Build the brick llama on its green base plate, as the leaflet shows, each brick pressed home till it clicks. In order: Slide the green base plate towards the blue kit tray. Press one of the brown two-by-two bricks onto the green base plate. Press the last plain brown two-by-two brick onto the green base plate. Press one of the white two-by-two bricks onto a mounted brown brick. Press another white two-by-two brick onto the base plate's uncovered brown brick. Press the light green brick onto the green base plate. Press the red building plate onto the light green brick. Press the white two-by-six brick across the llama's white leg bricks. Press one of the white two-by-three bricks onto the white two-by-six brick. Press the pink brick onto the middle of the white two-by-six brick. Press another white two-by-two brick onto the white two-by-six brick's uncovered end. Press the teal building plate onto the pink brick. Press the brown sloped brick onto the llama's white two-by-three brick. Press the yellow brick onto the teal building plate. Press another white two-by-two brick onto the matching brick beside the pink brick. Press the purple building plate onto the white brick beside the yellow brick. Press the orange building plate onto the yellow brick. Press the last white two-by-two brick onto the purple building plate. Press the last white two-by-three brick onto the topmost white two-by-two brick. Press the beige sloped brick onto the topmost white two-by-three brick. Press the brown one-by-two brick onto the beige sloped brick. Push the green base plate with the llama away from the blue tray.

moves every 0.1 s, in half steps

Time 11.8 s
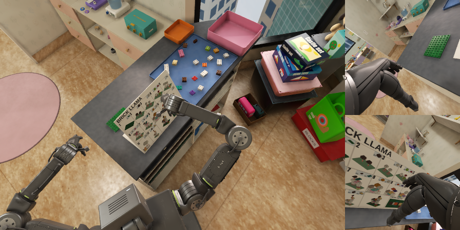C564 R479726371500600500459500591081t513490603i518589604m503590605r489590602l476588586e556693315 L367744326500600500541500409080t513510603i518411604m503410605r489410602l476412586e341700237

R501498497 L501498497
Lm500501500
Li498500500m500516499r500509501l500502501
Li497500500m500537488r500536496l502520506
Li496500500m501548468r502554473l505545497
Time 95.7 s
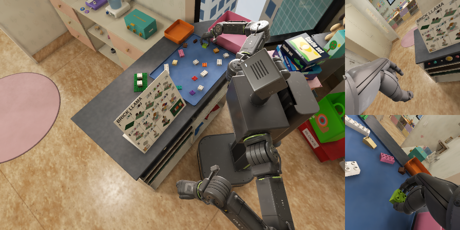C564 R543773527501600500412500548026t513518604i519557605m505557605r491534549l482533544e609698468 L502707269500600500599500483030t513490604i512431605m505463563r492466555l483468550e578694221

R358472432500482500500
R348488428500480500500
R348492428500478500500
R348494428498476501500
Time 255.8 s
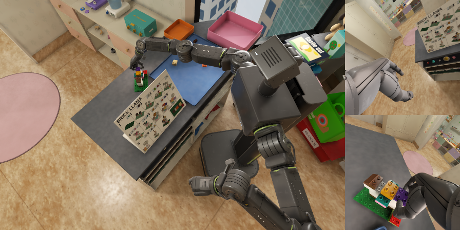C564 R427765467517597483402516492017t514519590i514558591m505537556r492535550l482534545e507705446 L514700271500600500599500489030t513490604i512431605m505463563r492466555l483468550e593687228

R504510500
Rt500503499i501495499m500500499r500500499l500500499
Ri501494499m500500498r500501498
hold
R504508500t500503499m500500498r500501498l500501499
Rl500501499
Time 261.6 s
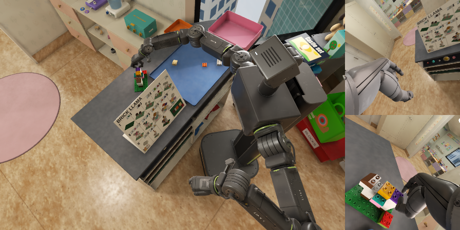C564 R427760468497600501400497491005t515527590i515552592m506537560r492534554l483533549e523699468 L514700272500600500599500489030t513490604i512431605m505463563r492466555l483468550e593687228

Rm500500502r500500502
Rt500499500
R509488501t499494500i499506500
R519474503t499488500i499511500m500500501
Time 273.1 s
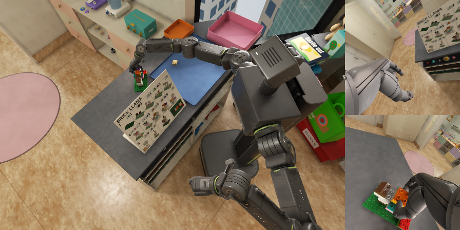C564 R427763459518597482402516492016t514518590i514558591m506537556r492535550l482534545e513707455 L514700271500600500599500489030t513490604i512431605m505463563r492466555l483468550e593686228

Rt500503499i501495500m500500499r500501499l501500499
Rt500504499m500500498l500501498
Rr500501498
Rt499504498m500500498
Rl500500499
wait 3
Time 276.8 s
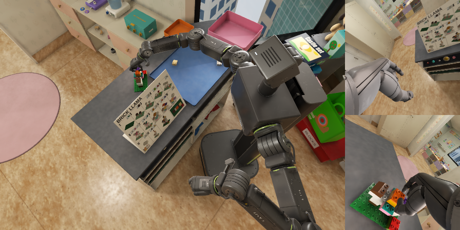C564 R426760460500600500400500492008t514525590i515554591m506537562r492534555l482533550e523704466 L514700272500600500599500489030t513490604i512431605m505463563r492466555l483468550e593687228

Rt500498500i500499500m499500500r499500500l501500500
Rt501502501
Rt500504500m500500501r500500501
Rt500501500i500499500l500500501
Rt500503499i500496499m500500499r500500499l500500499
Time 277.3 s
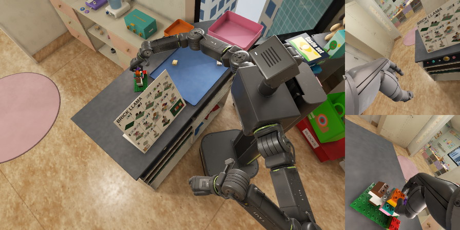C564 R426760460500600500400500492007t514524590i515551591m505536562r492534555l482533550e523704466 L514700272500600500599500489030t513490604i512431605m505463563r492466555l483468550e593687228

Rt501500500i500499500m500500501r500500501l500500501
Rt500502500i499501500
R502500499m500500501r500500501l500500501
R502504499t500501500i500502500
R503506501
R503508501
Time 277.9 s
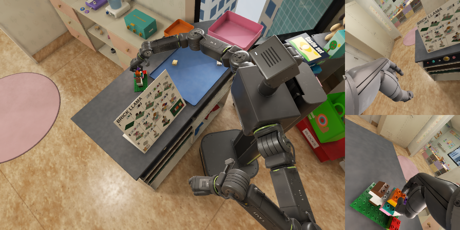C564 R426760460500600500400500492006t514526590i515553591m505536563r492534556l482533550e523704466 L514700272500600500599500489030t513490604i512431605m505463563r492466555l483468550e593687228

R503510501
R502512499
R502514499i500500501
R500516500
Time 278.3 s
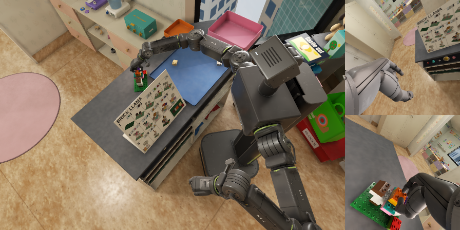C564 R427761460500600500400500492006t514526589i515553591m505536563r492534556l482533550e523705466 L514700271500600500599500489030t513490604i512431605m505463563r492466555l483468550e593687228

R500520500t500501501i500499500
R500520500t500503500i500496499m500500498r500500498l500500498
Rm500500497l501500498
R501518502i501496498r500500497
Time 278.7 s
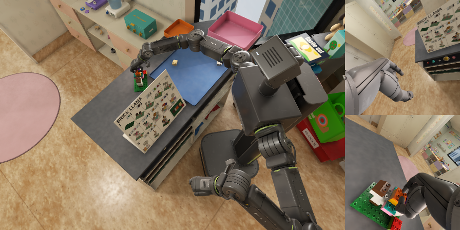C564 R426762460500600500400500492004t514528587i515553591m505536561r492534554l482533549e522705465 L515700271500600500599500489030t513490604i512431605m505463563r492466555l483468550e593686228

R503516501m500500497l501500498
R503508501
R503498501t501502502m500500497r500500498l500500498
R503486501
R502474499
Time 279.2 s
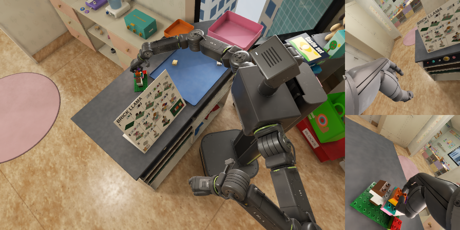C564 R426762460500600500400500492002t515530588i515552591m505536557r492533552l482533547e523705466 L514700271500600500599500489030t513490604i512431605m505463563r492466555l483468550e593687228

R502474499i500497499m500500497r500500498l500500498
R504480500t499496502i499503502m500500505r500500502l500500501
Rr500499503l500500502
Rr500500502
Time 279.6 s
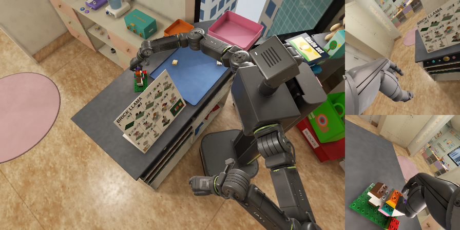C564 R426759460500600500400500492004t515528590i515552591m505536560r492533552l482533547e523704467 L514700271500600500599500489030t513490604i512431605m505463563r492466555l483468550e593687228

Rr500500502
Rm500500501l500500501
R502490499t500496500i500503500l500500501
R503466501t500491501i499508500r500501501l500500501
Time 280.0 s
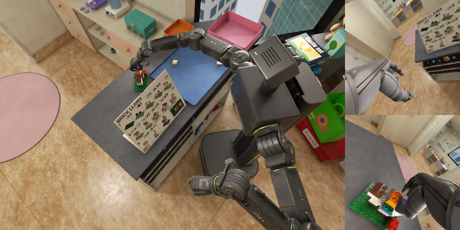C564 R426758460500600500400500492007t514526590i515554592m505536562r492533554l482533548e523703467 L514700272500600500599500489030t513490604i512431605m505463563r492466555l483468550e593687228

R503450501l500500502
R504458500t499495500r500501501
R504476498
hold
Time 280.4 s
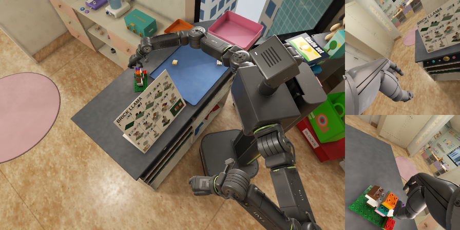C564 R427752460500600500400500492018t514518591i514561592m505536562r492534555l482533550e524701468 L514700272500600500599500489030t513490604i512431605m505463563r492466555l483468550e593687228

hold
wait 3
Rt501499502i500501503m500500502
Rt501494508i500508509m499502513
Rt501483513i503519513m499517533
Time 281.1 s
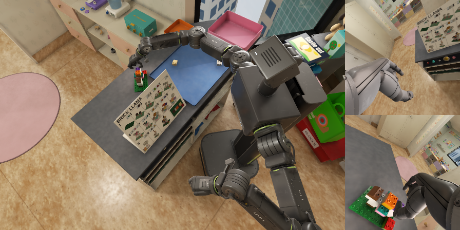C564 R427752460500600500400500492021t514517593i514563596m505536565r492534555l482533550e524701468 L514700272500600500599500489030t513490604i512431605m505463563r492466555l483468550e593687228

Rt501475511i503524509m499537540
Rt499478505i505518503m501546529
Rt498487500i504509500m501538512
Rt498494499i503503500m501523502
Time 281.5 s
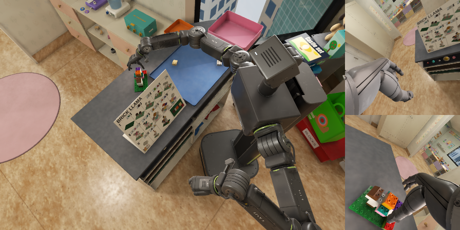C564 R427752460500600500400500492080t514492604i518588604m505580606r492534555l482533550e524701468 L514700272500600500599500489030t513490604i512431605m505463563r492466555l483468550e593687228

Rm500510500
Ri501500500m500504499
Rt500504501i500499500m500500499
R515498505t500511502i500494501m500494500
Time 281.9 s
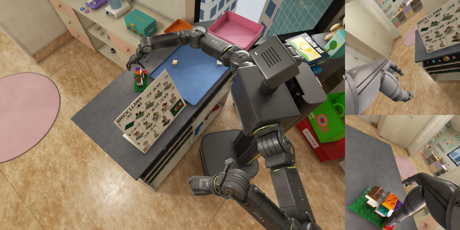C564 R427752460500600500400500492081t513490603i520587605m505589605r492534555l482533550e524701468 L514700272500600500599500489030t513490604i512431605m505463563r492466555l483468550e593687228

R533498510t500516501i500490500m500488500
R570500522500498500500i500491499m500488500
R608502534500494500500t500503500i500494499m500489500
R639506545500492500500t500502500i500500499m500495500
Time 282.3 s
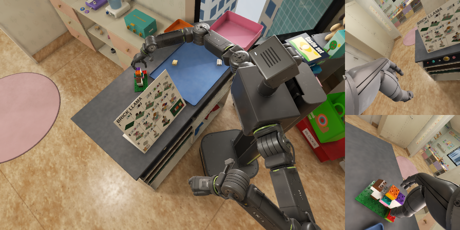C564 R436752463500600501400500491059t513505605i519576605m505576605r492534555l482533550e533700474 L514700271500600500599500489030t513490604i512431605m505463563r492466555l483468550e593687228

R656508551500492500500t500502500i501500500m501500500
R663514552499490498500t500508500i500497500m500499500r500500499l500500499
R665518551497490497500t500501500i500497500m500498500r499500500
R665520551497488497500t500502500m500497500e632436524
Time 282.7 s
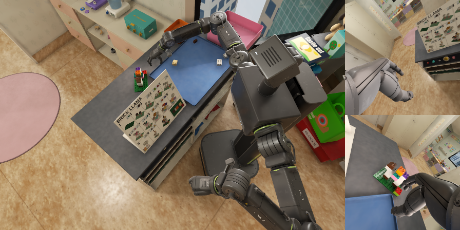C564 R462755472499600501401499486053t513509605i520574605m505574605r492534555l482533550e557691484 L514700272500600500599500489030t513490604i512431605m505463563r492466555l483468550e593687228

R665520551499488498500t500497500i500499500m500499500r500500501l501500500e631440512
R666520553499488498500
R666522553499488498500
R666522553499488498500
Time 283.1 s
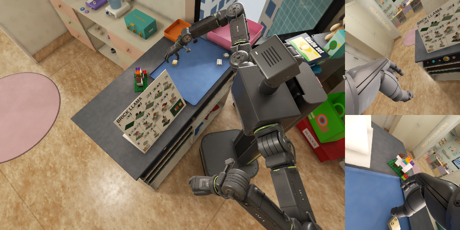C564 R490758480499600501402500479054t513506605i520573605m505573605r492534556l482533550e579681485 L514700272500600500599500489030t513490604i512431605m505463563r492466555l483468550e593686228

R664522554499488498500
R664522554499488498500
R665522551497488499500
R665522551497486499500
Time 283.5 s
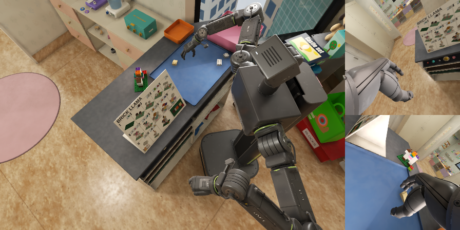C564 R517762490500600501404500472055t513506605i520573605m505573605r492534556l483533550e601682480 L514700272500600500599500489030t513490604i512431605m505463563r492466555l483468550e593686228

R665524551497486499500
R665524551499488498500
R665524551499488498500
R665524551499488498500
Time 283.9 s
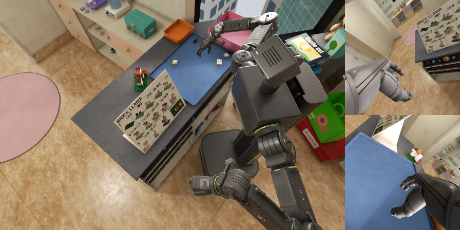C564 R545765498500600501406500465055t513506605i520573605m505573605r492534556l483533550e619689470 L514700272500600500599500489030t513490604i512431605m505463563r492466555l483468550e593686228

R663524552499490498500e550514459
R661524551499490498500e527490476
R656520549500492500500e512476488
R631516542500494500500e503482497
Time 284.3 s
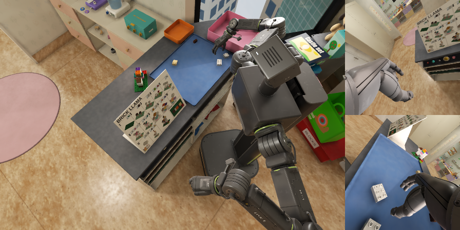C564 R571769507500600500408499460055t513506605i520573605m505573605r492534556l483533550e626690465 L514700272500600500599500489030t513490604i512431605m505463563r492466555l483468550e593686228

R598512532e500492500
R561508520
R530502509501498497500
hold
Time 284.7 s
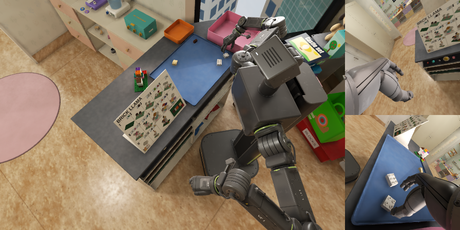C564 R585771511499600500409499458055t513506605i520573605m505573605r492534556l483533550e626689464 L515700272500600500599500489030t513490604i512431605m505463563r492466555l483468550e593687228

R503500501
hold
hold
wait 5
R496500500
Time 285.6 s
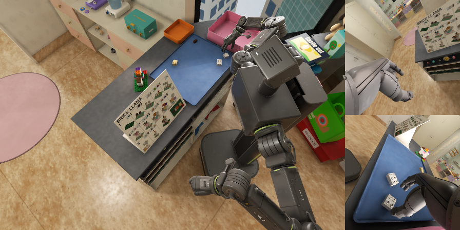C564 R585771511500600500409500458055t513506605i520573605m505573605r492534556l483533550e626689465 L514700272500600500599500489030t513490604i512431605m505463563r492466555l483468550e593687228

hold
hold
hold
hold
R499528498t500504500i500495500m500495500
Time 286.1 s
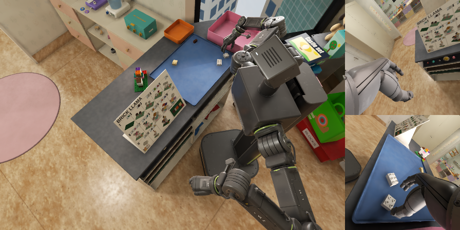C564 R584771511500600500409500458054t513506605i520573605m505573605r492534556l483533550e626689465 L514700272500600500599500489030t513490604i512431605m505463563r492466555l483468550e593687228

R497554499500502500500
R497572499i500495500m500495500
R498570501t500503500i500495500m500495500
R500554500t500504500i500495500m500495500
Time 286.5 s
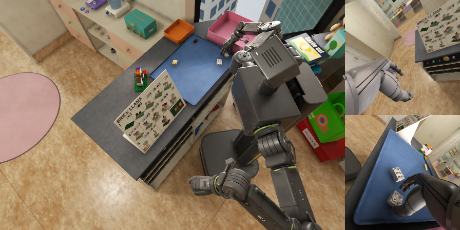C564 R584783511500600500409500459044t513510605i520566605m505566605r492534556l483533550e624697466 L514700272500600500599500489030t513490604i512431605m505463563r492466555l483468550e593687228

R499536498i500495500m500495500e490524507
Rt500504500i500495500m500495500e493508505
R499506498t500504500i500495500m500495500
Rt500504500i500495500m500495500
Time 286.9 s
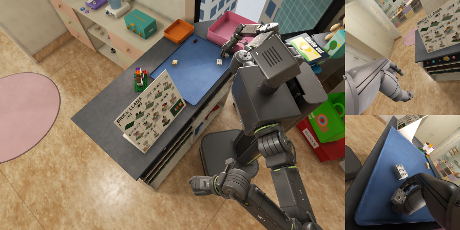C564 R584786511500600500409500459033t513515605i520560605m505560605r492534556l483533550e623700466 L514700272500600500599500489030t513490604i512431605m505463563r492466555l483468550e593687228

Rt500505500i500495500m500495500
Rt500505500i500495500m500495500
Rt500501500i500497500m500499500
Rt500509498i500496499m500496498r500500499
Rt501517496i499493498m500493497r500500497l500500498
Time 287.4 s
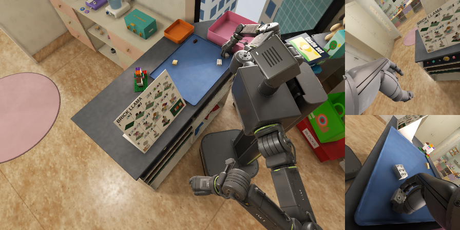C564 R584786511500600500409500459029t513516605i520557606m505557606r492534556l483533550e623700466 L514700272500600500599500489030t513490604i512431605m505463563r492466555l483468550e593687228

R500500500t502524493i499490497m500490496
Rt502522494
Rt502522494i499488497m499488496r500500498l501500498
Rr500500498
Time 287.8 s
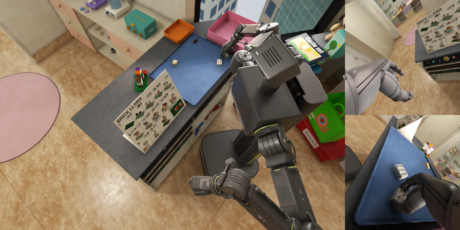C564 R584786511500600500409500459026t513518604i520557605m506557605r492534553l482533548e623700467 L514700272500600500599500489030t513490604i512431605m505463563r492466555l483468550e593687228

R500490500r500500498l501500498
R500474500
R495442498m500489496r500500498l500500498
R487406495500502500500e518430490
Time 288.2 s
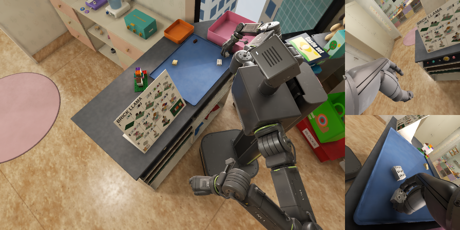C564 R584782511500600500409500459026t513518605i521556606m505557605r492534551l483533546e624697466 L514700272500600500599500489030t513490604i512431605m505463563r492466555l483468550e593687228

R460390487e511414491
R421400477500504500500r500501498l500501499e496418502
R382428468498506501500e479436513
R358454463499508503500e466452523
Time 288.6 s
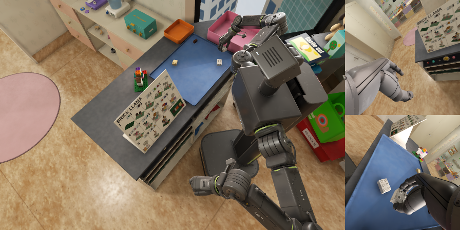C564 R573765508501600501408501461026t513518605i521556606m506557605r492534549l482534544e624683466 L515700271500600500599500489030t513490604i512431605m505463563r492466555l483468550e593687228

R348472458499508503500
R345480457499508503500t503523494r499501499l500501499
R344482455499510503500
R344482455499510503500e419472545
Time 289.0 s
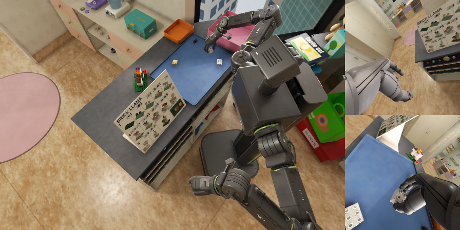C564 R548761501501600500406501465026t513518605i521556606m506556605r492535548l482535543e615677472 L514700272500600500599500489030t513490604i512431605m505463563r492466555l483468550e593687228

R344484455499510503500e413482546
R344484455501512502500e403484543
R344484455501512502500
R344482455501512502500
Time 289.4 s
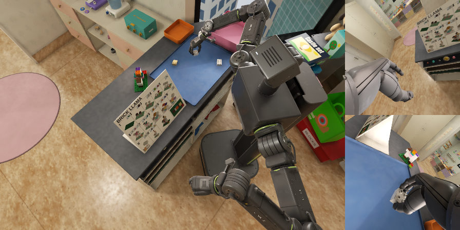C564 R522759495501600500404501471026t513518605i521556606m506556605r491535547l482535543e599674479 L514700272500600500599500489030t513490604i512431605m505463563r492466555l483468550e593687228

R343482454499512503500
R343484454499512503500
R343484454499510503500
R346484455499510503500
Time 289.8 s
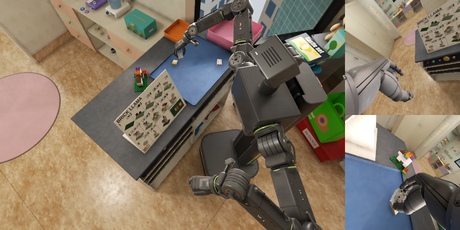C564 R495756487501600500403501478026t514518605i521556606m506556605r491535547l482535543e578672484 L514700272500600500599500489030t513490604i512431605m505463563r492466555l483468550e593687228

R346482455501510502500
R346482455501510502500
R344482455502512504500
R346482459500512504500
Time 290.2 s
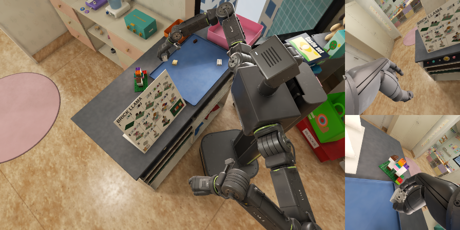C564 R469753479502600500402501482026t514518605i521556606m506556605r491535547l482535543e560683485 L514700272500600500599500489030t513490604i512431605m505463563r492466555l483468550e593687228

R347484463502512504500
R347490463502512504500
R348498460501512502500
R352508459
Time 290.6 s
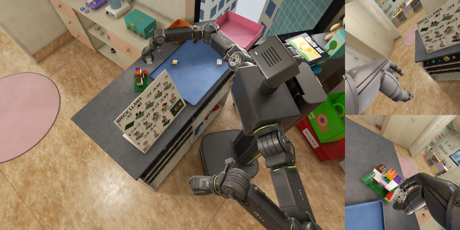C564 R443752474501600499401500489026t514518605i521556606m506556605r491535547l482535543e540708477 L514700272500600500599500489030t513490604i512431605m505463563r492466555l483468550e593687228

R377516461503506501500
R416526471
R455528482
R482526493
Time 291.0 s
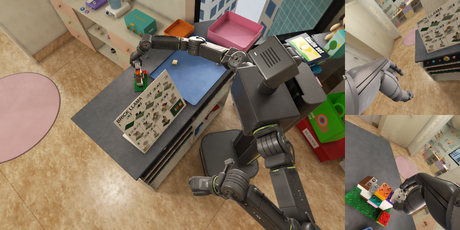C564 R426756468501600499400501491026t514518605i521556606m506556605r491535547l482535543e523713463 L514700271500600500599500489030t513490604i512431605m505463563r492466555l483468550e593687228

R495522498
R500516500
R502512499
R502506499
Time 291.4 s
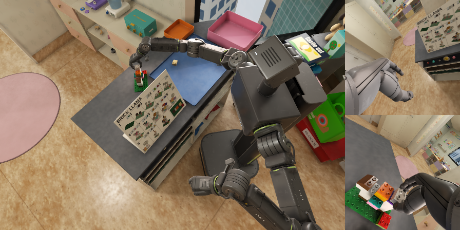C564 R425759468500600500400500491026t514517605i521556606m506556605r491535547l482535543e522715461 L514700272500600500599500489030t513490604i512431605m505463563r492466555l483468550e593687228

R502504499
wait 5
R502500499
R502498499
R502498495
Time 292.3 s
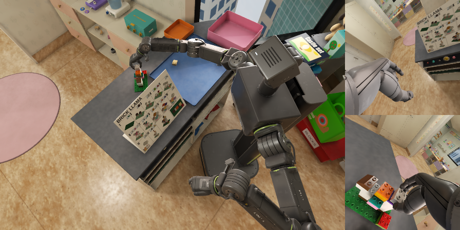C564 R425759468500600500400500491026t514517605i521556606m506556605r491535547l482535543e522715461 L514700271500600500599500489030t513490604i512431605m505463563r492466555l483468550e593687228

R503498492501498502500
hold
R503500497
R502504499
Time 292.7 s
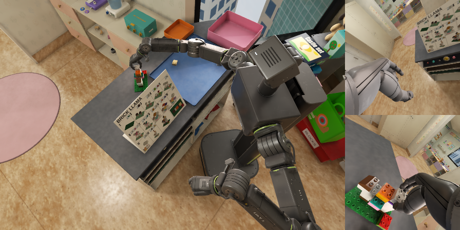C564 R425759467499600501400500490026t514517605i521556606m506556605r491535547l482535543e522715462 L514700272500600500599500489030t513490604i512431605m505463563r492466555l483468550e593687228

R502508499
R502514499
R502518499
R502520499
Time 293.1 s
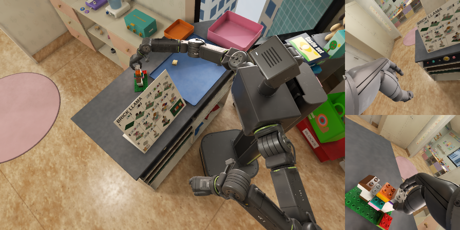C564 R425760467499600501400499490026t513517605i521556606m506556605r491535547l482535543e522715462 L514700271500600500599500489030t513490604i512431605m505463563r492466555l483468550e593687228

R502520499
hold
hold
hold
Re497512493
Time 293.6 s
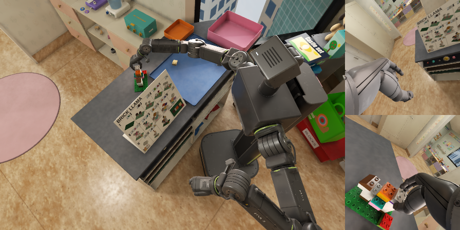C564 R425760467499600501400499490026t513517605i521556606m506556605r491535547l482535543e522716461 L514700271500600500599500489030t513490604i512431605m505463563r492466555l483468550e593687228

Re496522486
Re496532480
Ri498488496m499490497r500501499e494538475
Rt503520495i498490497m499492497e492538471
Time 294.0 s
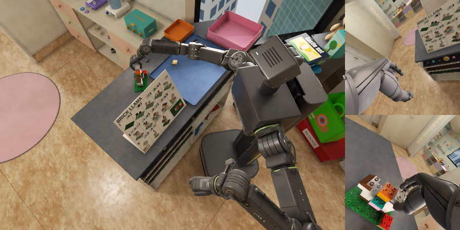C564 R425760467499600500400499490026t513517605i520556606m506556605r491536547l482535543e521719459 L514700271500600500599500489030t513490604i512431605m505463563r492466555l483468550e593687228

R503508501t501508499i499496499m500496499
R503502501t500499500i500501500m501500500r500499500
R503500501i501501500m501501500
R503498501t500499500i501502500m500502500
